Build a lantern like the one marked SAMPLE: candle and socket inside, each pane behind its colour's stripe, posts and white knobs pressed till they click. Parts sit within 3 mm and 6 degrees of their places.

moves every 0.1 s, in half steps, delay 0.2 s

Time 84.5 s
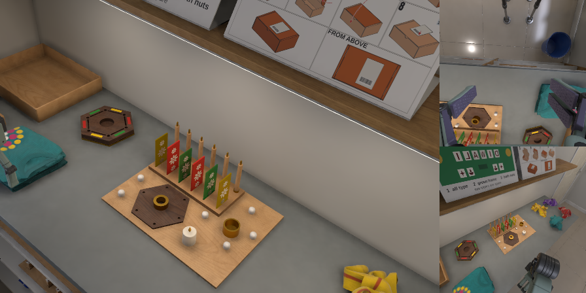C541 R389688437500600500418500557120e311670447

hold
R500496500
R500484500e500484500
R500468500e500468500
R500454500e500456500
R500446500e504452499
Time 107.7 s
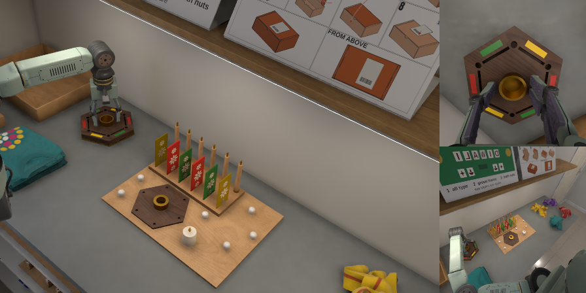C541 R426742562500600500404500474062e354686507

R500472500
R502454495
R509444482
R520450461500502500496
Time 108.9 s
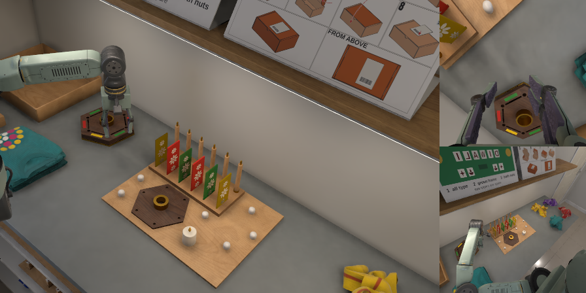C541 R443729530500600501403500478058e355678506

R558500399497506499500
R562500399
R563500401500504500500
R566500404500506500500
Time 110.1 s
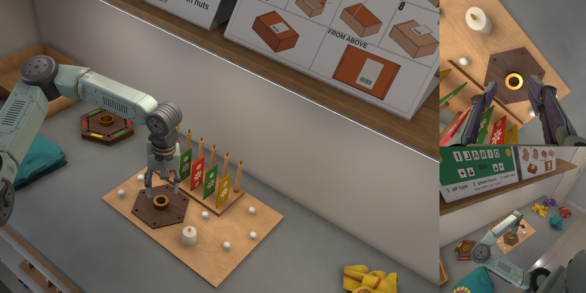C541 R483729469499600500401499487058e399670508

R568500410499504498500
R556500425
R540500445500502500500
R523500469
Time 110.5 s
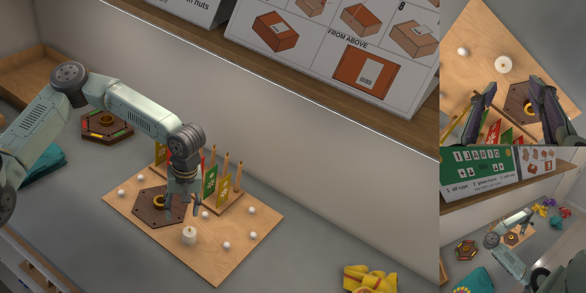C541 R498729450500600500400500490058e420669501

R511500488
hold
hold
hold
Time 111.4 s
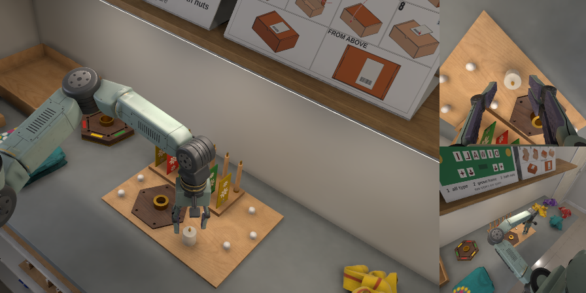C541 R502734444500600500400500490058e429671497

R500510500
hold
R500500500499500498466
hold
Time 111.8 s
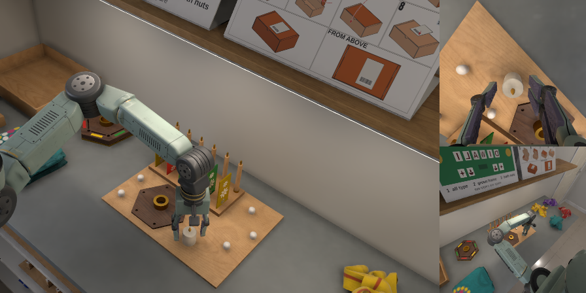C541 R502740444500600500400500491058e430674498

hold
hold
hold
hold
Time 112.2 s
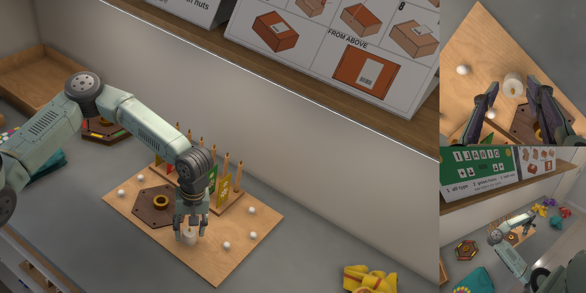C541 R502740444501600500400501490047e429674498

hold
hold
hold
hold
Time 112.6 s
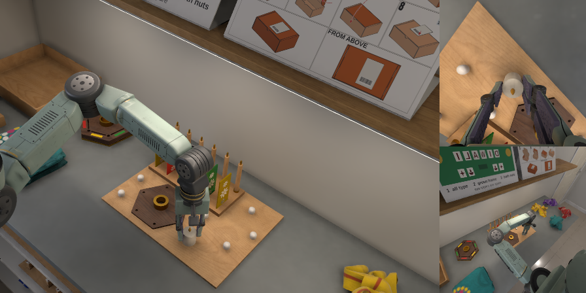C541 R502740444501600500400500491036e429674498

R500496500
R500482500
R497466503
R489450517
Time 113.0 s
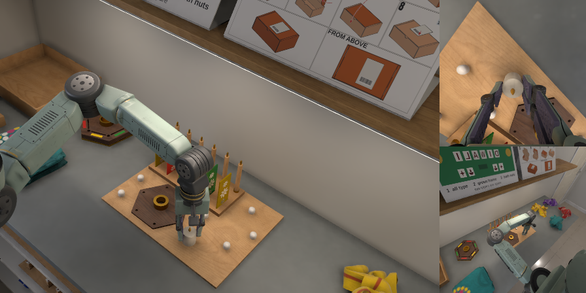C541 R502740444500600500400500491036e429674498

R478442533
R465448557
R451464577
R442482588
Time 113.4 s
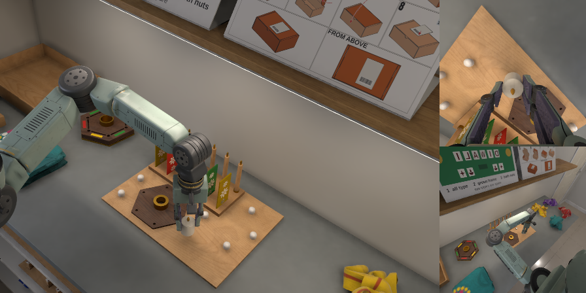C541 R500731448501600500400501490036e425669499

R439492592
R441496591
R440496595501500502500
R440496595
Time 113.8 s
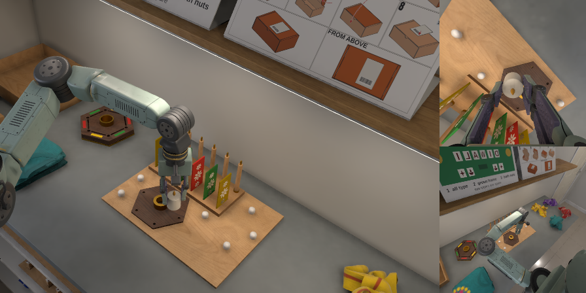C541 R488725465501600500400501491036e407669506

R440496594
R439498592
R442498593
R440496595
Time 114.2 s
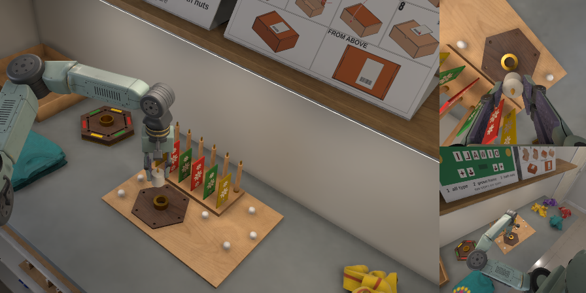C541 R476724485501600499400501491036e388671509

R440496594
R440496594
R442496593
R442496593
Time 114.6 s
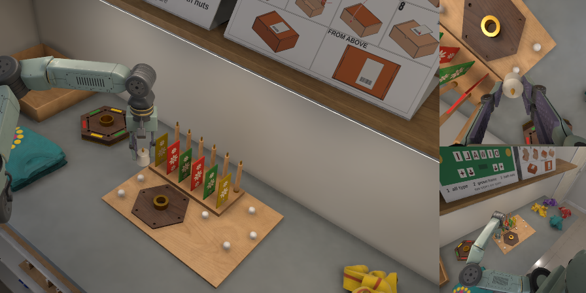C541 R463724505501600499400501491036e373674509

R438496594
R438496594
R440496594
R442496593
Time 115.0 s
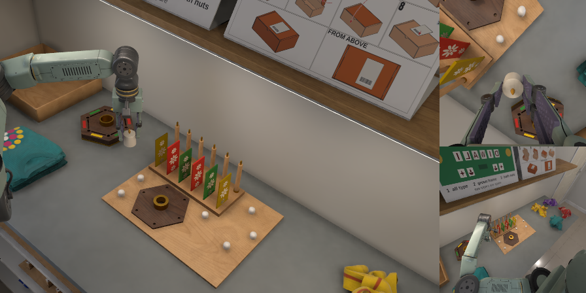C541 R450723524500600499400500491036e362676508

R440496595
R441498591
R442502588
R454516574
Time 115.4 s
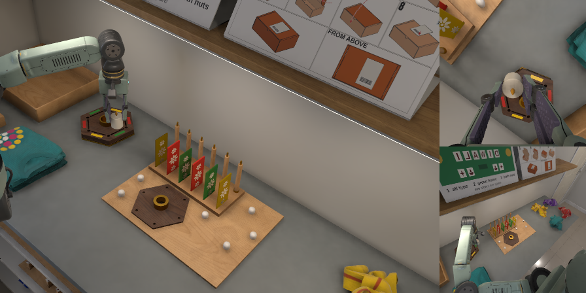C541 R437722544500600499400500491036e357678507

R466530554
R482538532
R492536513
R499522503
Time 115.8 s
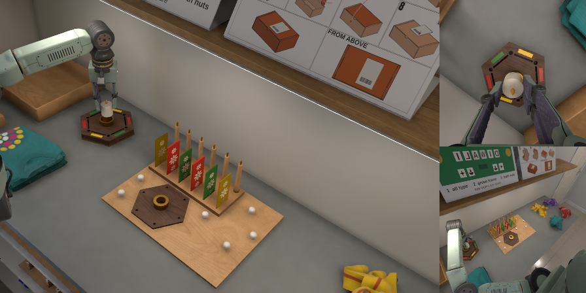C541 R427725560500600499400500491036e356680507

hold
hold
hold
R501502502
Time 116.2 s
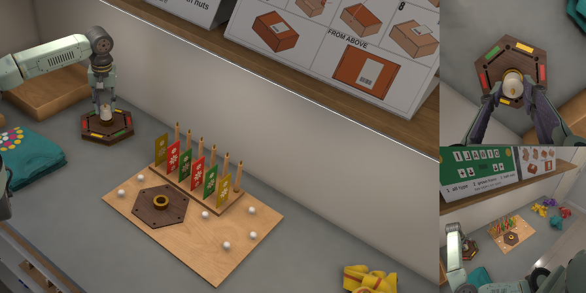C541 R425730562500600500400500491036e355682507

R501506502
R501510502
R502512499
R500512500
R500512500
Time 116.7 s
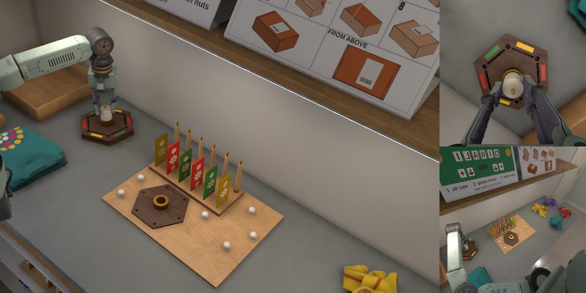C541 R426731562500600500400500491036e355683507

R500510500
R500510500
R500512500
R500512500
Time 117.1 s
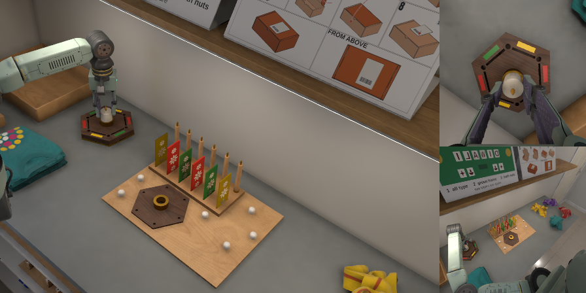C541 R426734562500600500400500491036e355684507

R500510500
R500510500
R500512500
R500512500
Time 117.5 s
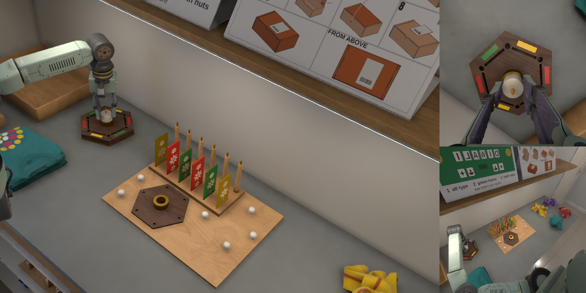C541 R426736562500600500400500491036e355685507

R500508500
hold
hold
R500502500500500500516
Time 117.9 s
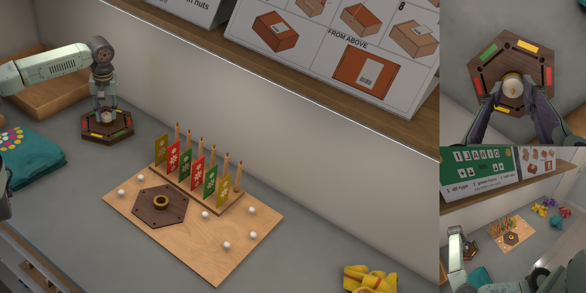C541 R426738562500600500400500491036e355687507

hold
hold
hold
hold
hold
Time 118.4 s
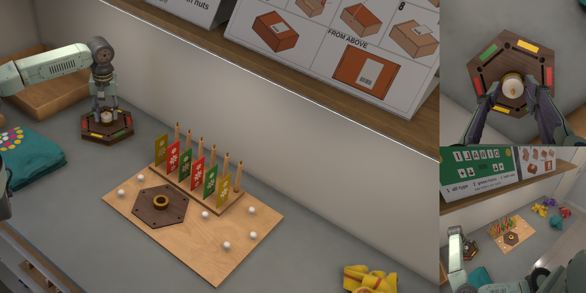C541 R426738562500600500400500491049e354687507

R500496500
R500482500
R502462499
R511438494500502500500
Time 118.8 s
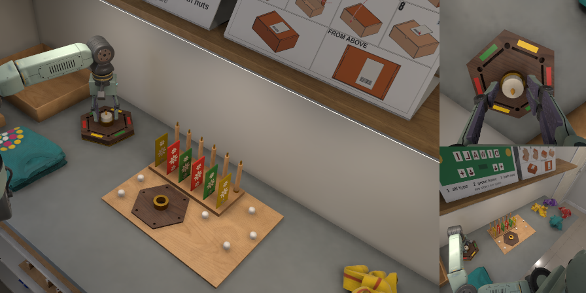C541 R426738562500600500400500491052e354687507

R523424488500504500476
R546426475500506500500
R570440464500506500500
R590456455500506500500
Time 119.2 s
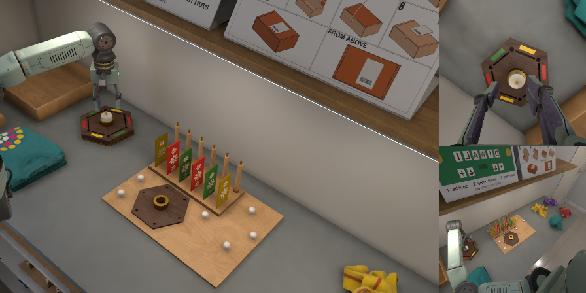C541 R429725560500600500400500492051e357681507

R597468451500508500500
R596474449500508500500
R598474448500508500500
R599476450500508500500
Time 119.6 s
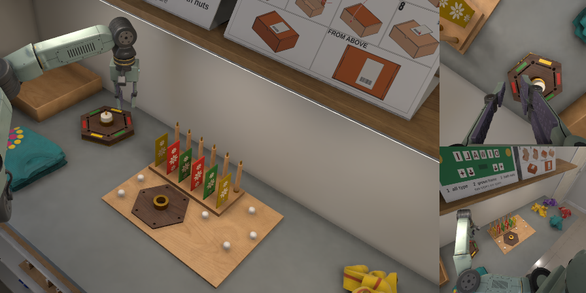C541 R448716551500600500400500498028e368675509

R601476449500508500500
R598476448500508500500
R596476449499508498500
R586482455499506498500
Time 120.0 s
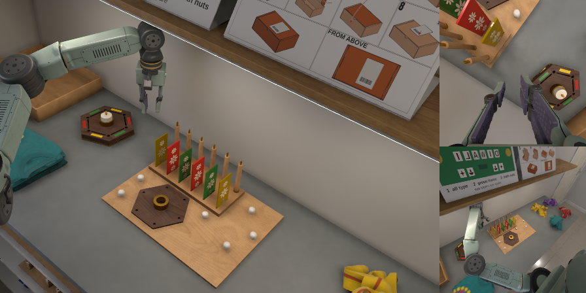C541 R469710540500600500400500504028e385671510

R574490463
R547504477500502500500
R523516488
R507516495
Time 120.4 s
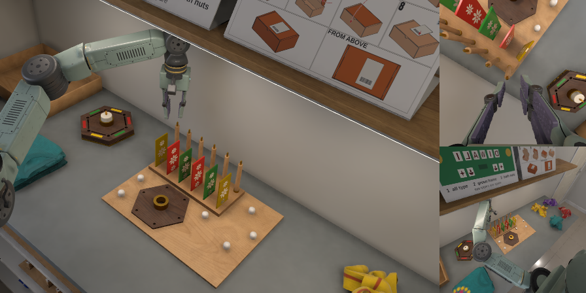C541 R486707531500600500400500507028e401669507

R504508499
hold
hold
R499518498
R497542499500502500500
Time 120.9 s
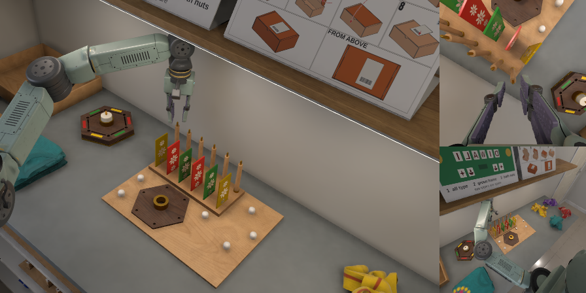C541 R488710530500600500400500508028e404670507

R498568501
R500580500
R500574500
R500554500
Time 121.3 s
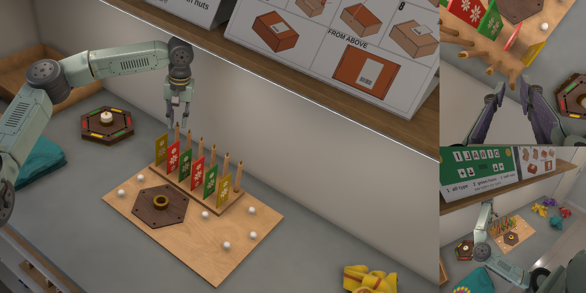C541 R488717530500600500400500508028e402674509

R500528500
hold
hold
R500498500500500500472
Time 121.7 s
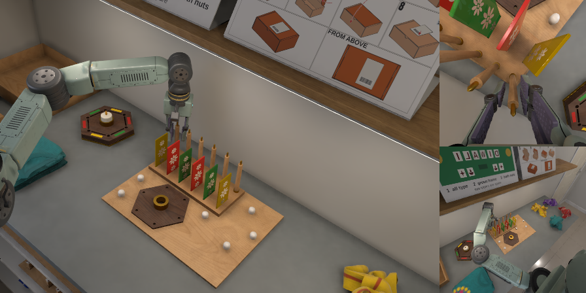C541 R488730530500600500400500508028e401680510

hold
R500500500
hold
hold
